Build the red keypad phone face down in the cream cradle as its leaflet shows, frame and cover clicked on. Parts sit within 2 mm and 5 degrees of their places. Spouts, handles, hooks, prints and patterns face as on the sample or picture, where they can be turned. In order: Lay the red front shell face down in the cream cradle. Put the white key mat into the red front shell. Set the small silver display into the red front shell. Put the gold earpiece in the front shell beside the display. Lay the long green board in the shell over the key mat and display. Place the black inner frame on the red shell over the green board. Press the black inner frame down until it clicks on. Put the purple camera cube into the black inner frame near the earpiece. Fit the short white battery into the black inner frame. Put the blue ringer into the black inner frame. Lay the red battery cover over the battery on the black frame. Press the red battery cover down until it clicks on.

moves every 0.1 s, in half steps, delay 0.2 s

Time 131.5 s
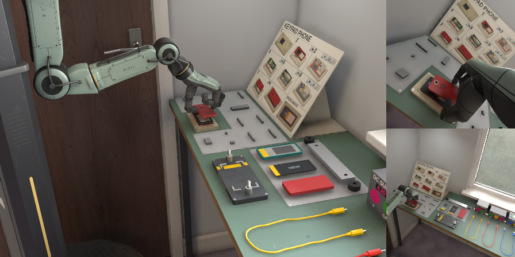C527 R504660587500600500596500527026t522525629i522588630m508553580r487550571e395613551

R498506501
hold
hold
hold
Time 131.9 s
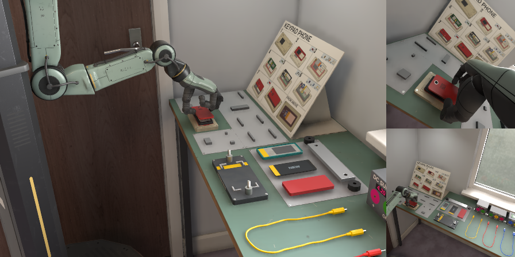C527 R503662588501600500597499523026t522525629i522588630m508553580r487550571e393613550

R500502500503502501500
R499504503
R499508503505502502500
R499510503507500501500
R498508501509500500500
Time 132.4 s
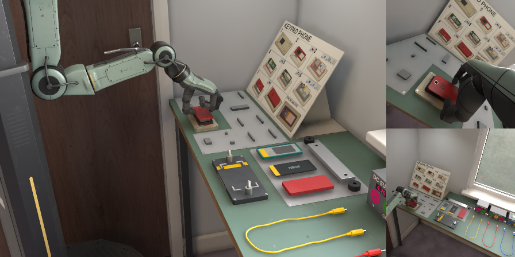C527 R503663588500600502598499522026t522525629i522588630m508553580r487550571e393613550

R499506503507502501500
R499506503504502500500
hold
R500502500
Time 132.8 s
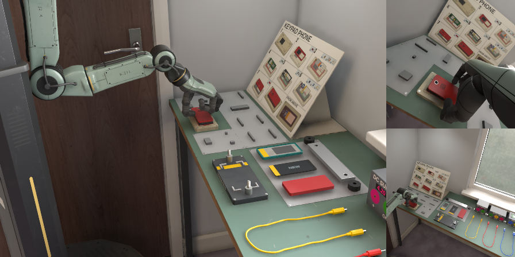C527 R503664589500600507598499521026t522525629i522588630m508553580r487550571e392613550

hold
R500500500501500502500
hold
hold
Rt501503499i500498500
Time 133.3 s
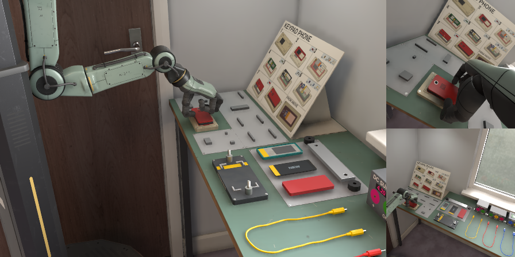C527 R503665589500600508598499521026t522525629i522588630m508553580r487550571e392613550

Rt500501500i500499500
Rt500499500i500501500
hold
Rt500498500i500502500
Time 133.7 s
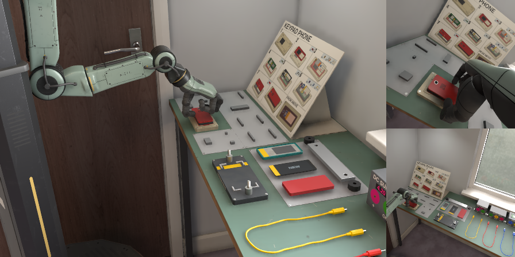C527 R503665589499600508598499521026t522525629i522588630m508553580r487550571e392613550

Rt499497501i499503502m500500504r500499503
Ri499502502m500500506r500499506
Rt500499501m500500507r500499506
Rm500500505r500500505
R500496500499500498500m500500503r500500503
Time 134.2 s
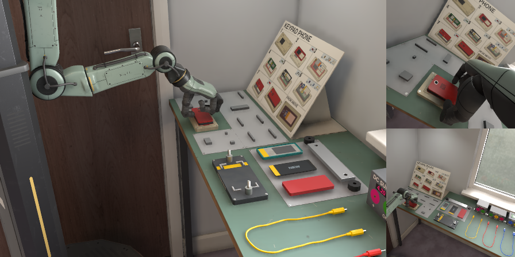C527 R503665589499600508598499521031t521522630i521591632m508553585r487549575e392613550

R500490500497500499500m500500502
R500492500493500499500
R501494502488500500500
R501496502491500500500
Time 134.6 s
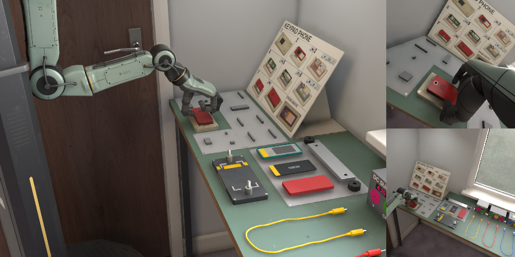C527 R503663589500600507598499520031t522522631i521591632m508552589r487549579e392613550

R501498502493500499500
hold
hold
hold
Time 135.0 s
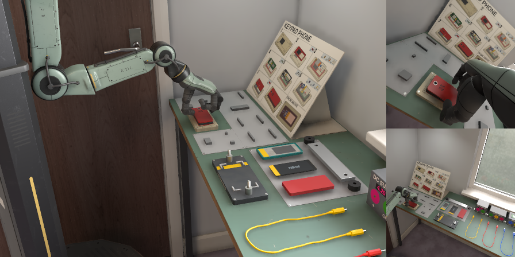C527 R503663589500600500598500520031t522522631i521591632m508552589r487549579e393613550

hold
Rt500503498i500497498
Rt500507498i501493498
R500502500t500510499i501491499
Rt501509500i501495500
R500500500t501502500i501495500
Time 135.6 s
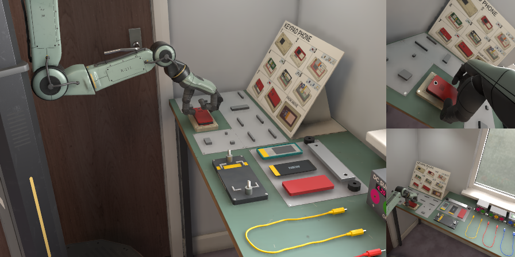C527 R503663589500600500598500521024t522526629i522586630m508552589r487549579e393613550

Rt500500499i500496500
Ri500497500
Rt500502500
Rt500501500i500498500
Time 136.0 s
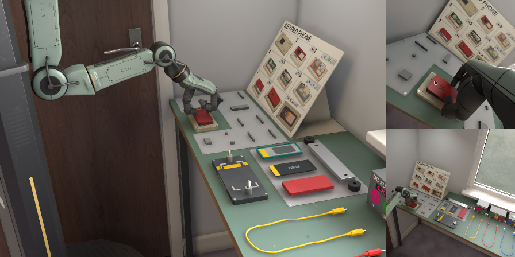C527 R503663589500600500598500521016t522531629i523579631m508552589r487549579e393613550

Rt501504499i501494498m500500498r500500498
Rt500502500i500499500m500500501r500500501
R500502500i500502500m500500501r500500501
hold
hold
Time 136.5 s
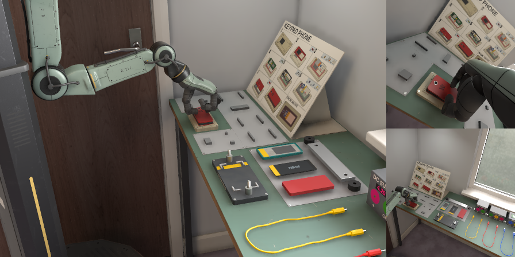C527 R503663589500600500598500521011t523534628i524576630m508552588r487549578e393613550

R500504500
R500508500
R500514500
R500522500
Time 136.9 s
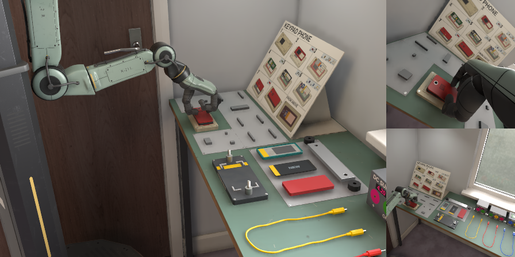C527 R503664589500600500598500521012t522534629i523579630m508552590r487549580e393613550

R497532499
R497540499i499500502
R498548501t500501501i500500501
R498554501t500503501i500497501m500500497r500500497
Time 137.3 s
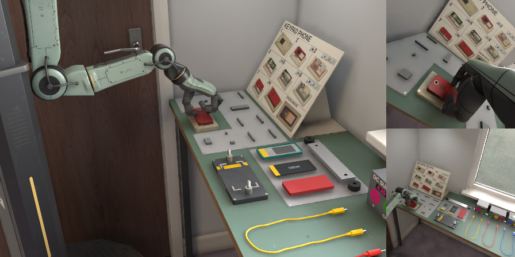C527 R503665589501600500598499520012t522534628i524578629m508552590r487549580e393613550

R496558500t501505501i501495501m500499496r500500496
R496560500t501507500i501493500
Rt501507501m500500496r500500497
R491558500497498506500t501505503i500496502m500500496r500500497
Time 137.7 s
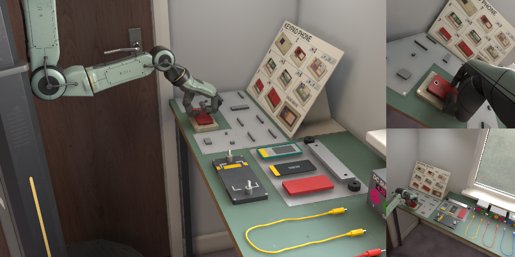C527 R503665589503600501598497520009t522537624i524577627m508552588r487549578e393613550

R488556500t501502504m500500496r500500497
Rt501500505i500499504m500500496r500500497
Rt501498505i499500504m500500496r500501497
R488550500t501497506i499501505m500500498r500500498
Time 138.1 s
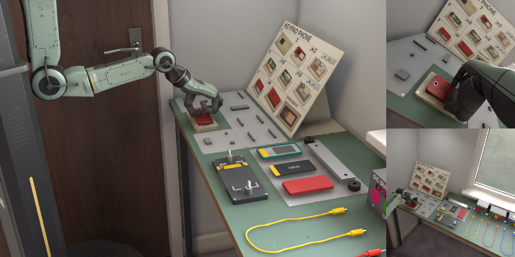C527 R505666589503600502598496520001t522542622i525574624m508552582r487549573e393613550

R488544500t501494506i499503505m500500504r500500503
R488532500t500492505i498506506m500500507r500499507
R488516500t500491505i498507506m500500508r500499507
R488504500t500487507i498508507m500501506r500500505
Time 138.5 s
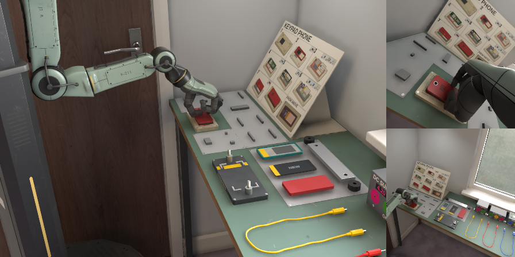C527 R504666589503600502598496520001t522543622i525574624m508552579r487549571e393613550

R491494500t500488507i498509507m500500503
R496490500t500490505i498508505m500501502
R500492500i499507503
R502494499t500501499
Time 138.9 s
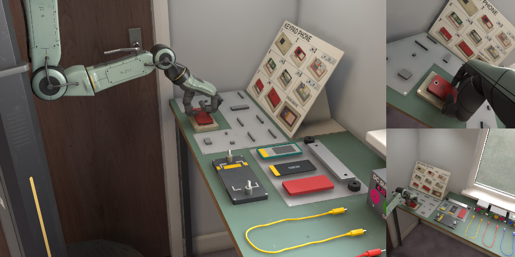C527 R503664589501600501598499521014t522532628i523579630m508552589r487548579e393613550

Rt500504498i500498499
Ri501496498
hold
hold
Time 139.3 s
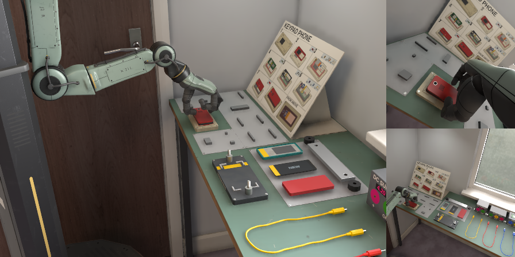C527 R503663589500600500598500521021t522529630i522585633m508553590r487549579e393613550

R500480500t500495500i499504499
R498454501t500492500i499508499
R498428501t498489506i498511505
R496412497t497490510i498508508
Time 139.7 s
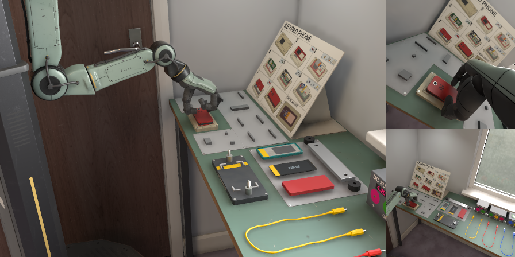C527 R503661589500600500598500521018t522530629i523583631m508553590r487549579e393613550

R494416497t496493508i498506508
R494428497t497497504
R492448498
R491468496t499500501i500500501
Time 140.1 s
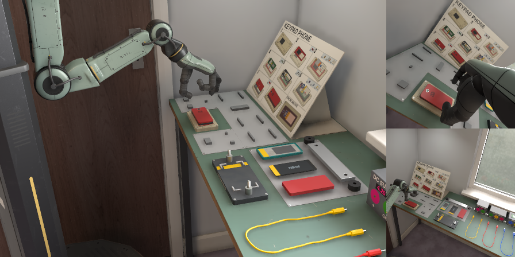C527 R502644588501600500598499521037t519518637i520594638m508553590r487549579e395613551

R491484496t502500500
R491494496
R491500496
R494502497
